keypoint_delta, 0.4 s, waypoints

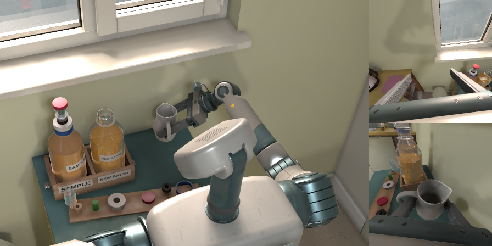R -10 1481 1419, -81 59 -3, 3 9 100, 83. L -512 973 942, -43 59 69, 87 5 49, 128. Base. Camera 1598, 3 72 69, 100 -5 0

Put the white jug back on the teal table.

R510557527503511521499494496 L500500500500500500500500500 B500500500
